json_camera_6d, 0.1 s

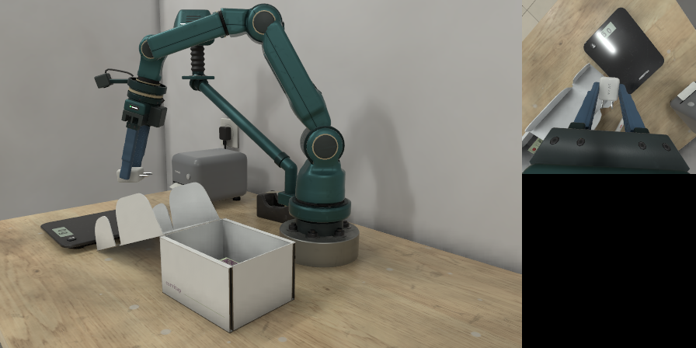R -250 -8 848, -26 93 27, 15 -24 96, 35. Camera 318, 0 -98 -21
{"arm": {"position": [-0.250, -0.008, 0.848], "rotation": [-0.952, -0.295, 0.079, 0.153, -0.236, 0.960], "gripper": 0.035}}

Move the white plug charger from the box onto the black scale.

{"arm": {"position": [-0.289, 0.017, 0.899], "rotation": [-0.906, -0.345, 0.246, 0.331, -0.214, 0.919], "gripper": 0.024}}
